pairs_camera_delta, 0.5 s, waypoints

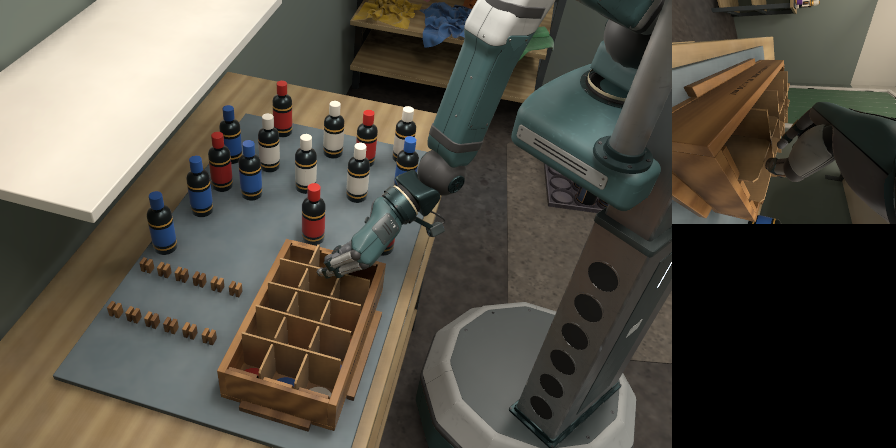R -14 66 1060, -77 38 51, -28 52 -81, 11, tips 17 26 124, 16 62 125, 7 43 72. Base. Camera 1690, 4 -73 -69

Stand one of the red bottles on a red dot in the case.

position x=+0 y=-8 z=-8 rotation rx=+0.0 ry=+0.0 rz=+0.1 grip=-1 thumb thumb_x=-2 thumb_y=+0 thumb_z=+2 index index_x=+0 index_y=+7 index_z=+2 middle middle_x=+0 middle_y=+1 middle_z=+8 | base forward=+0 left=+0 turn_left=+0.0
